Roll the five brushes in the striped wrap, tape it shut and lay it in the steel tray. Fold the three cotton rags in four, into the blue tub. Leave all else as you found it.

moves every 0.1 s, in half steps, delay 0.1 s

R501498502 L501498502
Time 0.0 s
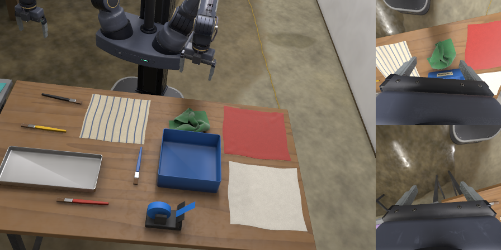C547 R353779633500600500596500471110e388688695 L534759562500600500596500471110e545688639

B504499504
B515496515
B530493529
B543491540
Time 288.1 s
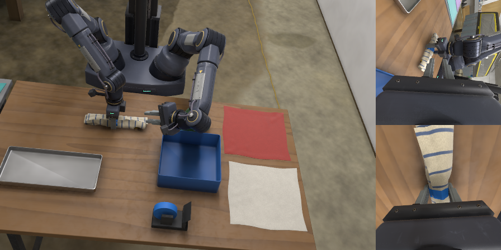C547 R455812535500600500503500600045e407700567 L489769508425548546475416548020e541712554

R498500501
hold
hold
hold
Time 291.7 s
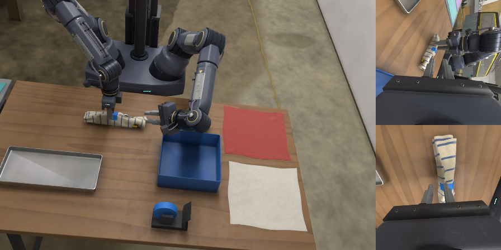C547 R452797532500600501503499600025e401696574 L489769508425548546475416548020e541712554

hold
R502498506500500500509
R505498512500500500519
R508498519
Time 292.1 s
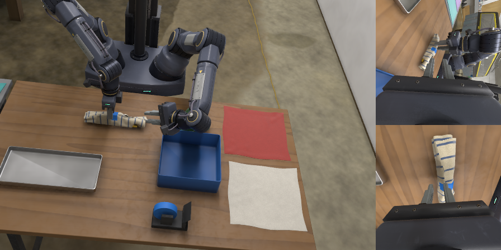C547 R452797533500600501503499600032e401695574 L489769508425548546475416548020e541712554

R510500521500500500522
R508500519
R507500515497500500500
R505502512
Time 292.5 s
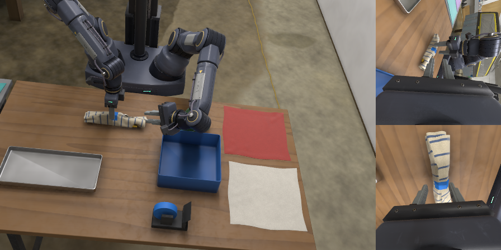C547 R454797537500600500503500600054e402694575 L489769508425548546475416548020e541712554

R502508509500500500500
R501514504
R500516503500500500496
R500516503
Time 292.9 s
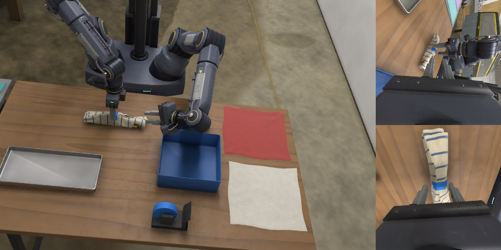C547 R455801538500600500503500600054e403695574 L489769508425548546475416548020e541712554

R500516503500500500494
R501514502
R500508500
R498504501
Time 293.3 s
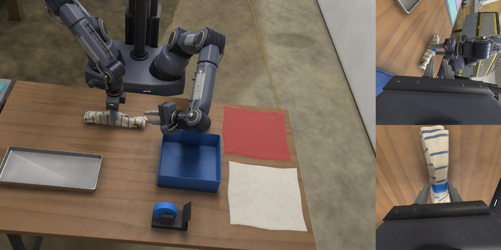C547 R455803538500600500503500600048e404696572 L489769508425548546475416548020e541712554

hold
hold
hold
R500498500500500500497
R500498500500500500496
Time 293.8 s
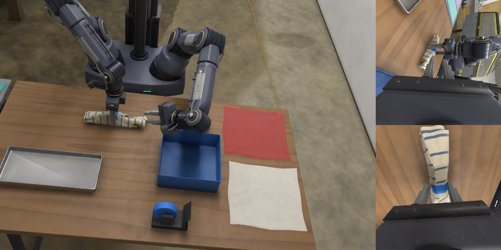C547 R455804538500600500503500600048e404696572 L489769508425548546475416548020e541712554

hold
R500500503500500500497
hold
R500498503500500500497
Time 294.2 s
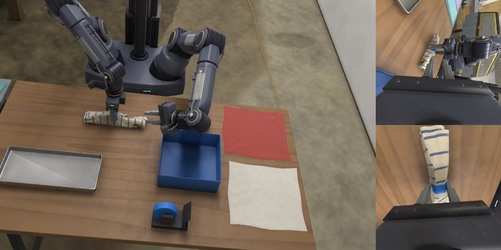C547 R455804538500600500503500600041e404696572 L489769508425548546475416548020e541712554

hold
R498498501500500500497
hold
R498500501500500500497
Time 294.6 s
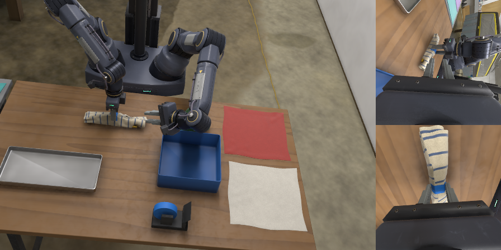C547 R455804538500600500503500600032e404696572 L489769508425548546475416548020e541712554

hold
R501498502499500498497
R501498502
R500498503500500500497
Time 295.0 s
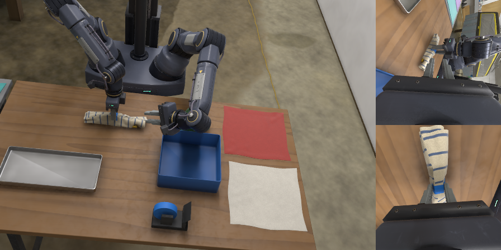C547 R455804538500600500503500600029e404696572 L489769508425548546475416548020e541712554

hold
R500500500500500500497
hold
R498498501498500501497
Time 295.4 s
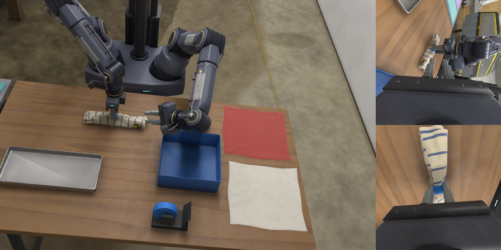C547 R455804538500600500503500600023e404696572 L489769508425548546475416548020e541712554

hold
R500498503500500500497
hold
R500500503500500500497
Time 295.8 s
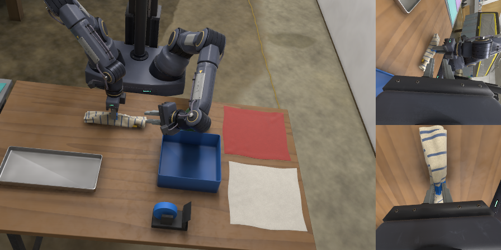C547 R455803538500600500503500600017e404696572 L489769508425548546475416548020e541712554

hold
R498500501500500500497
hold
R500498500500500500497
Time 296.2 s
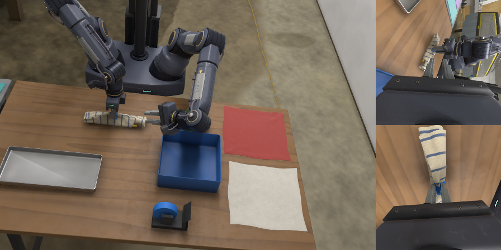C547 R455804538500600500503500600012e404696572 L489769508425548546475416548020e541712554

hold
hold
R500500503
hold
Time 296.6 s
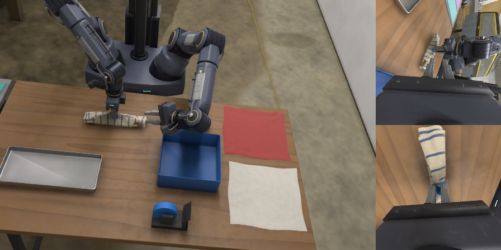C547 R455803538500600500503500600010e404696572 L489769508425548546475416548020e541712554

hold
hold
hold
hold
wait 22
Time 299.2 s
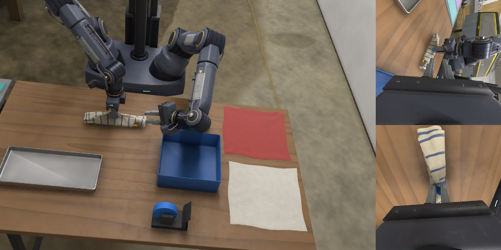C547 R455803538500600500503500600010e404696572 L489769508425548546475416548020e541712554

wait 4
R498500501499500498497
R498500501499500498507
R500500500500500500500
R501500502
hold
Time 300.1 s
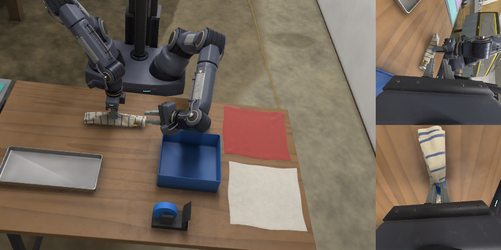C547 R455803538500600500503500600010e404696572 L489769508425548546475416548020e541712554

hold
hold
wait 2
R498496501
R498494501
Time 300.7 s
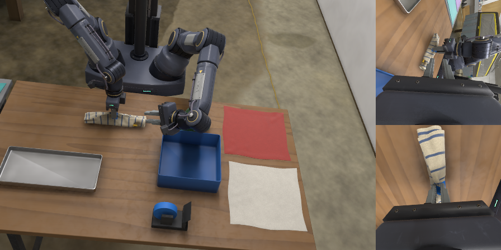C547 R455803538500600500503500600010e404696572 L489769508425548546475416548020e541712554

R499488498
R499484498
R498482501
R498480501
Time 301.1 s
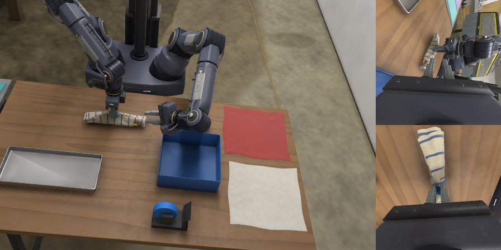C547 R455801538500600500503500600010e403695574 L489769508425548546475416548020e541712554

R500480500
R499482498
R498486501
R498490501
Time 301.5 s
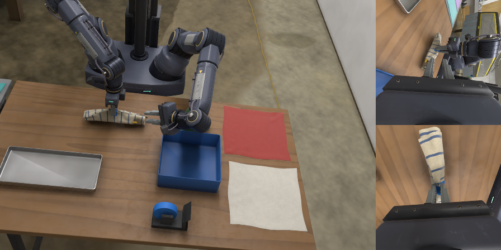C547 R454797537500600500503500600010e402694576 L489769508425548546475416548020e541712554

hold
hold
hold
hold
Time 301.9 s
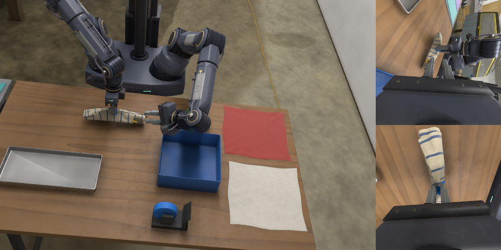C547 R454797537500600500503500600010e402694576 L489769508425548546475416548020e541712554

hold
hold
hold
hold
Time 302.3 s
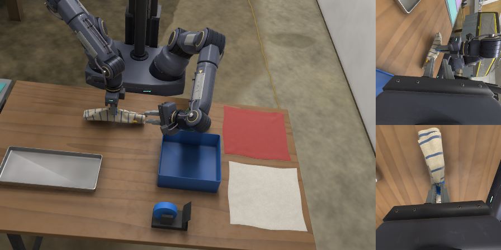C547 R454797537500600500503500600010e402694576 L489769508425548546475416548020e541712554

hold
hold
hold
hold
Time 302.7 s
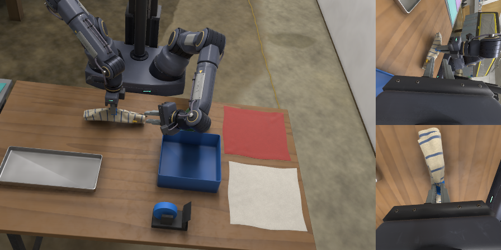C547 R454797537500600500503500600010e402694576 L489769508425548546475416548020e541712554

hold
hold
hold
hold
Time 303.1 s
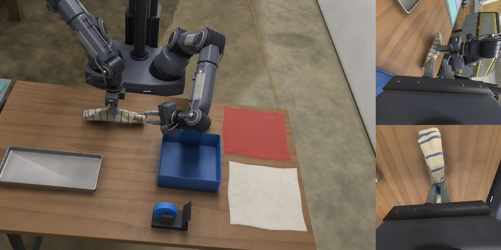C547 R454797537500600500503500600010e402694576 L489769508425548546475416548020e541712554

hold
hold
hold
hold
hold
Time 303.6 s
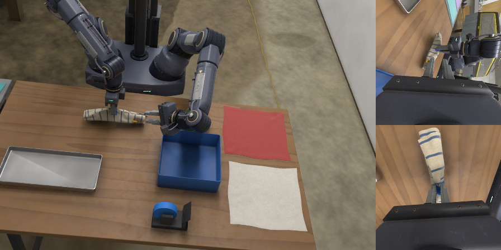C547 R454797537500600500503500600010e402694576 L489769508425548546475416548020e541712554

hold
hold
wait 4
R496492498
R493488495
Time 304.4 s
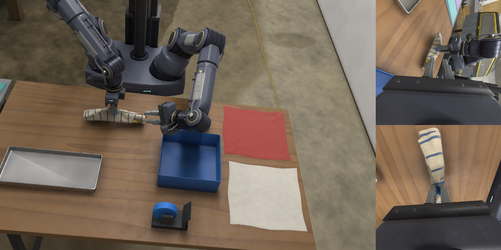C547 R454796537500600500503500600010e402694576 L489769508425548546475416548020e541712554

R488482492
R484478487
R480478486
R480480483
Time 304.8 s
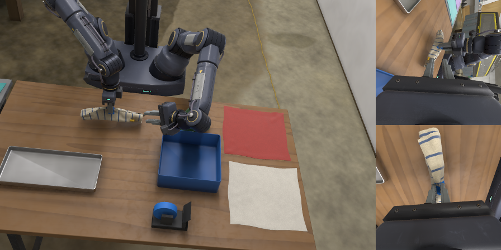C547 R450792534500600500503500600010e400693578 L489769508425548546475416548020e541712554

R477482483
R475486480
R472488476
R471488475
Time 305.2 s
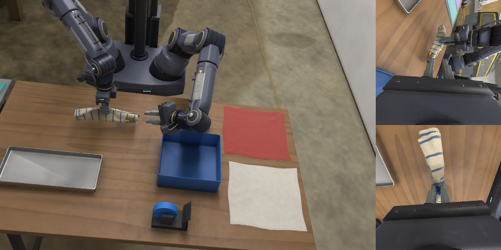C547 R446789529500600500503500600010e397693579 L489769508425548546475416548020e541712554

R471488475
R474490475
R480494483
R485496489
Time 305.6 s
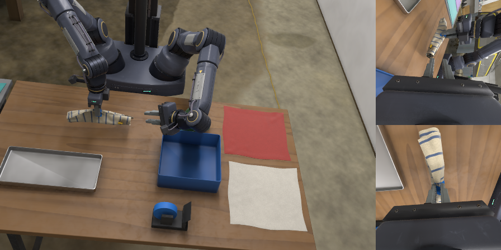C547 R440787524500600500503500600010e396694579 L489769508425548546475416548020e541712554

hold
R497498500
hold
hold
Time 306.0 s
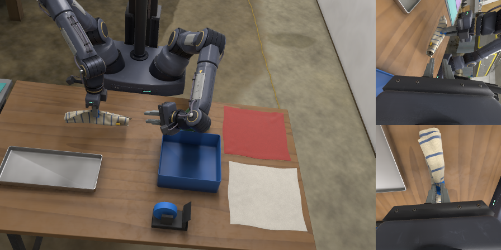C547 R439787523500600500503500600010e395694579 L489769508425548546475416548020e541712554

hold
hold
hold
hold
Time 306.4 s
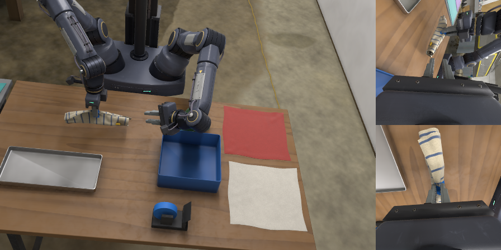C547 R439787523500600500503500600010e395694579 L489769508425548546475416548020e541712554

hold
hold
hold
hold
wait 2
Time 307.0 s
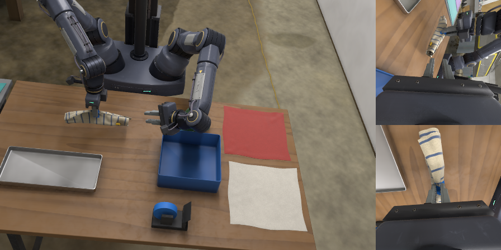C547 R439787523500600500503500600010e395694579 L489769508425548546475416548020e541712554

hold
hold
hold
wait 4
R495496497
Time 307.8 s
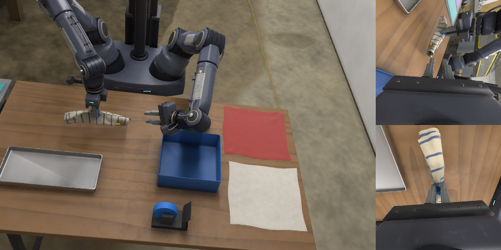C547 R439787523500600500503500600010e395694579 L489769508425548546475416548020e541712554

R489496491497502500500
R480494483
R474492475497502500500
R467492468
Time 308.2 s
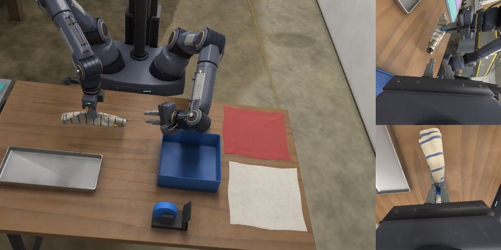C547 R435786519500600499504501600010e394695578 L489769508425548546475416548020e541712554

R460492463496500501500
R458490460496502501500
R457490455
R457492453497502500500
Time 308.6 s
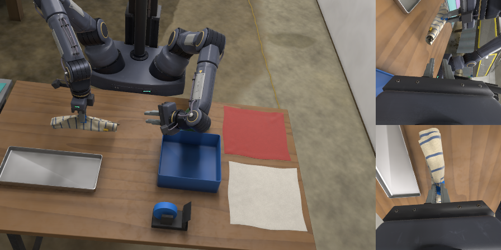C547 R426785510500600497505503600010e392697576 L489769508425548545475416549020e541712554

R458492454
R461494457496502501500
R464496457
R468498456497502500500
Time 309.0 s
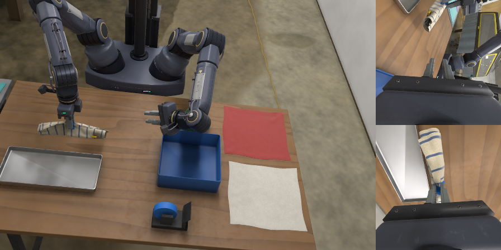C547 R417784498500600495507505600010e391701572 L489769508425548545475416549020e541712554

R471500454497502500500
R473500452496502501500
R471500451496502501500
R470502449497504500500
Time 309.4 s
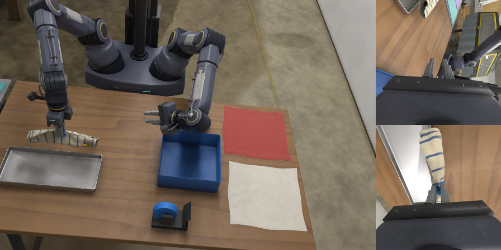C547 R411784489500600493508507599010e391706566 L489769508425548545475416549020e541712554

R473504450497504500500
R477504454494502500500
R479506460496502501500
R483506467496504501500
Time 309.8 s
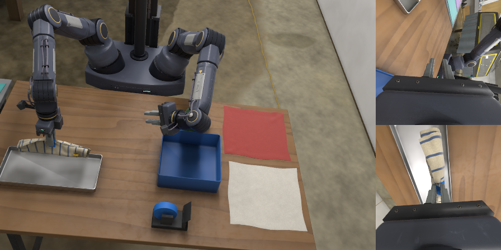C547 R406786479500600491510509599010e392713560 L489769508425548545475416549020e541712554

R489508475
R494512484
R498520488
R498526491
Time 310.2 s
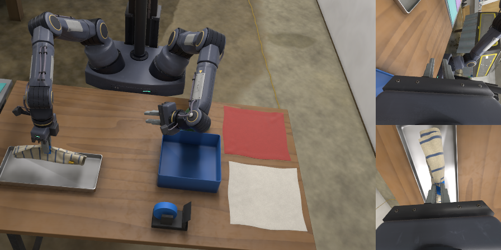C547 R404790474499599490511510599010e393717557 L489769508425548545475416549020e541712554

R499530493
R499530496
R499528498
R498524501
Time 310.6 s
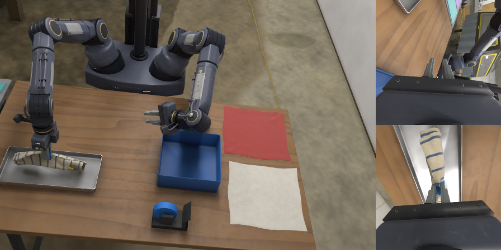C547 R404796472499599490511510599010e393720554 L489769508425548545475416548020e541712554

R498520501
R500516503
R501516502
R501514502
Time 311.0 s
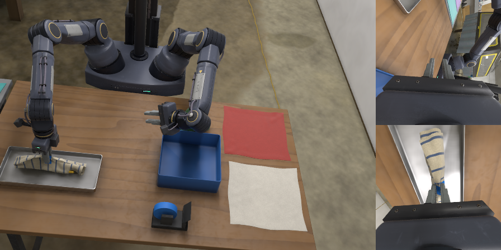C547 R404800472499599490511510599010e392722554 L489769508425548546475416549020e541712554

R501512502
R500508503
R500504503
hold
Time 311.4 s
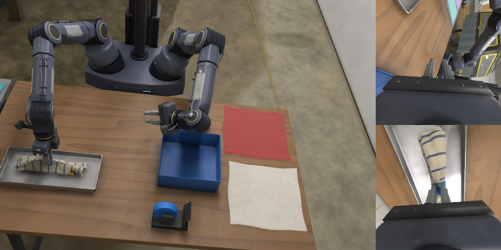C547 R404803472499599490511510599010e392723553 L489769508425548545475416549020e541712554

hold
hold
hold
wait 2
R501502502499500498515
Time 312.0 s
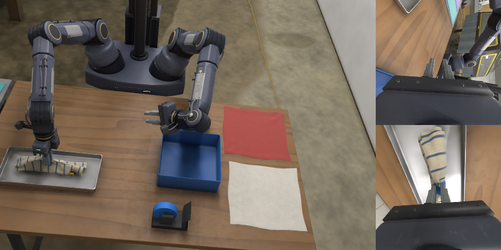C547 R404803472499599490511510599010e392723553 L489769508425548546475416548020e541712554

R501502502499500498507
hold
hold
hold
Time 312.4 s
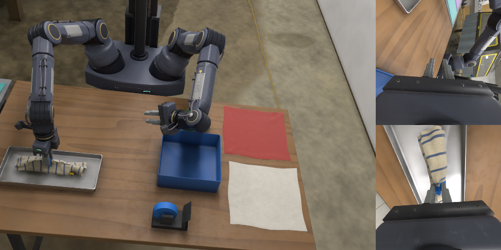C547 R404803472500599489511510599017e392723553 L489769508425548546475416548020e541712554

R498496501
hold
hold
hold
